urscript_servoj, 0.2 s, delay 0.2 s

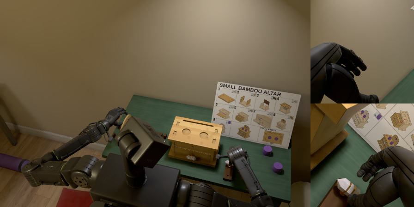R joints 15 56 -25 114 37 -66 35, 495 -297 72, 0 1 -100, 100 4 0, 30, tips 13 18 105, 17 60 105, 4 61 105, -10 61 102, -23 62 91. L joints -10 66 -4 126 10 -18 53, 510 271 204, 66 -24 -71, -67 24 -70, 43, tips 12 -11 104, 18 -67 105, 3 -67 105, -10 -67 102, -24 -69 92. Torso joints 716. Base. Camera -415 -268 1342, 66 25 -70, 30 -95 -6
servoj([0.2658, 0.9783, -0.4408, 1.9956, 0.6473, -1.1498, 0.6171]) # right
rq_move(160) # right
set_thumb([0.013, 0.018, 0.105]) # right
set_index([0.017, 0.060, 0.105]) # right
set_middle([0.004, 0.061, 0.105]) # right
set_ring([-0.010, 0.061, 0.102]) # right
set_little([-0.023, 0.062, 0.091]) # right
servoj([-0.1825, 1.1437, -0.0662, 2.1963, 0.1691, -0.3069, 0.9245]) # left
rq_move(120) # left
set_thumb([0.012, -0.011, 0.104]) # left
set_index([0.018, -0.067, 0.105]) # left
set_middle([0.003, -0.067, 0.105]) # left
set_ring([-0.010, -0.067, 0.102]) # left
set_little([-0.024, -0.069, 0.092]) # left
set_torso([0.716])
set_base([0.000, 0.000, 0.0000])

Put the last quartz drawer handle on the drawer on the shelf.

servoj([0.2471, 0.9461, -0.4649, 1.9572, 0.5961, -1.1200, 0.6201]) # right
rq_move(177) # right
set_thumb([0.013, 0.023, 0.105]) # right
set_index([0.017, 0.058, 0.105]) # right
set_middle([0.004, 0.058, 0.105]) # right
set_ring([-0.010, 0.056, 0.102]) # right
set_little([-0.023, 0.058, 0.091]) # right
rq_move(118) # left
set_thumb([0.013, -0.011, 0.104]) # left
set_base([0.000, 0.000, -0.0002])
